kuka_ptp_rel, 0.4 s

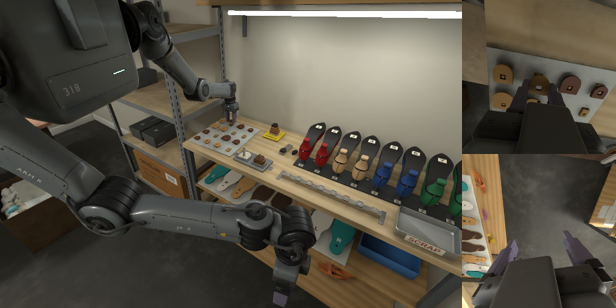R joints 31 -8 -14 57 1 -88 16, 584 -89 115, 0 0 -100, 0 -100 0, 94. L joints 8 31 84 46 20 -77 -27, 95 790 48, 0 0 -100, 97 -23 0, 40. Torso joints 613. Base. Camera 577 -374 699, -32 75 -59, 93 36 -4

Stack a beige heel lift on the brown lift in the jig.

R: PTP_REL {A1 -0.05, A2 -0.07, A3 -0.04, A4 0.00, A5 0.03, A6 0.02, A7 0.04}
L: PTP_REL {A1 -0.55, A2 -11.77, A3 -9.09, A4 19.21, A5 6.70, A6 -8.06, A7 1.58}
L: GRIP(29.8)
